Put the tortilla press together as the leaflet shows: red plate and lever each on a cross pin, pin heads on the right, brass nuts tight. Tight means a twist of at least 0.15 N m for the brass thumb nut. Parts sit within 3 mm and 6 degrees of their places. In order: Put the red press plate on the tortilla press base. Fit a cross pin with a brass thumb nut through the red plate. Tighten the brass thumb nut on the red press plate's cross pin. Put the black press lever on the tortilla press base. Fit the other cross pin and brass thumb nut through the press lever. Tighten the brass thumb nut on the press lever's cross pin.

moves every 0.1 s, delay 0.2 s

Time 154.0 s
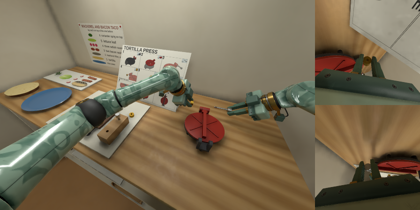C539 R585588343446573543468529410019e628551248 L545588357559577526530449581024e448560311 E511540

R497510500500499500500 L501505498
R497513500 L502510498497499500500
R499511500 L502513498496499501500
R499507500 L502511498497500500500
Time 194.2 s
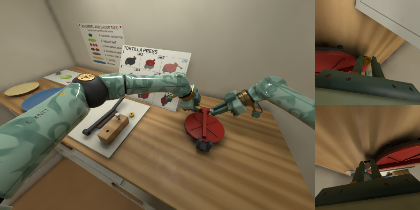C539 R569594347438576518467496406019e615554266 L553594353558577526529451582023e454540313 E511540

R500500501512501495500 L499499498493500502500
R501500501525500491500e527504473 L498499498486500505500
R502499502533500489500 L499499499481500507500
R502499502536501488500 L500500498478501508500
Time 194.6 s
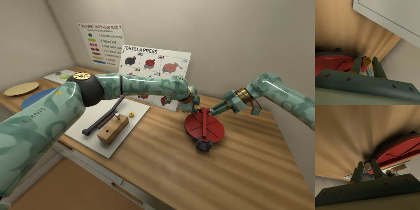C539 R569594347436576513468488406026e613554268 L553593353560575529528447580030e453539313 E511540

R501498502536501488500 L501500497479501507500
R500497501529500490500 L501500497483500505500
R500497500520499494474 L501500498489500504470
R500499500504500499500 L500500500498500501500
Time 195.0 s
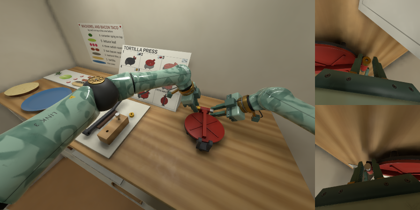C539 R569594348450570551470541414026e624558253 L553593353551586504533477592030e465542310 E511540

R500501499489500504500 L500500501507499498500
R499502498475500508500 L500500502515499495500
R498502497467500511500 L500500502520500493500e463490511
R498502497464500513500 L500500502522500493500
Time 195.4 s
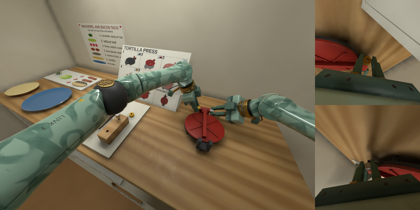C539 R570594348451567556472549418019e625559251 L553594353549587499533482593024e468542309 E511540

R498501497465500512500 L500499501520500493500
R499500497472500509500 L500499501516501494500
R499500498482500506510 L500499500510501496510
R499500499497500501507 L500499499502500500507
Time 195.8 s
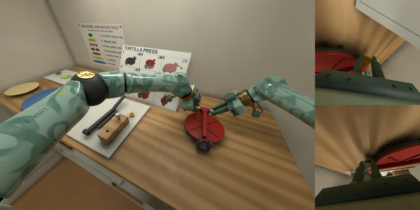C539 R569594347438576519467496406019e616554266 L553593353558577526529451582024e455538313 E511540

R500500500511500495500 L499499499493500503500
R502500501524500491500 L498499498486500505500
R502499502533500489500 L499499498481500507500
R501499502537500488500 L500500499479500507500
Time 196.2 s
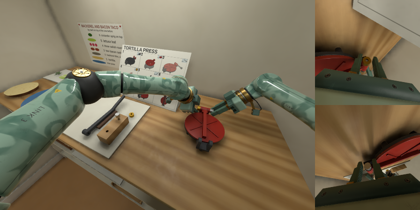C539 R569594347436576513467488406029e613553268 L553593353559575528528448580030e453537313 E511540

R501498502536500488500 L501500498479501507500
R500497502529500490500 L501500498483501506500
R500497501520500494500 L501501497488500504500
R500499500511500497500
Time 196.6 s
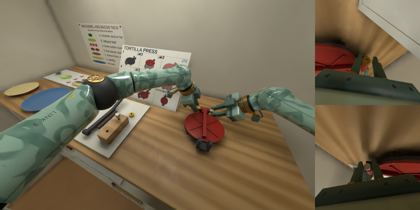C539 R569594348450570550471541414026e624559253 L553593353551586504532477592030e465541310 E511540

R500499499
L499499500500500500500
hold
hold
